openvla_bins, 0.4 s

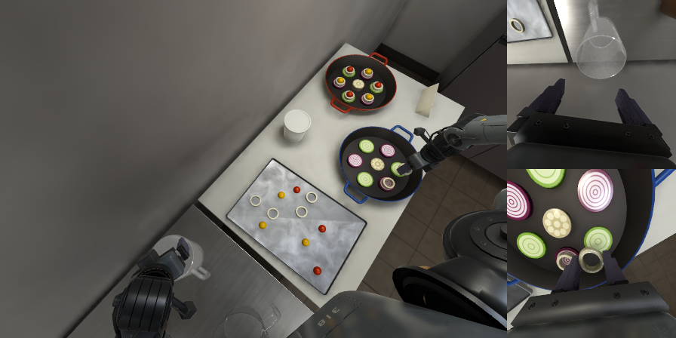R 590 -2 879, 0 37 93, 92 -36 15, 42. L -219 216 562, -24 1 97, -82 54 -21, 94. Base. Head -35 69. Camera 1893, 0 -37 -93

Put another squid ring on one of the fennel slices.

137 122 133 128 128 128 112 128 128 128 128 128 128 255 128 128 128 128 128
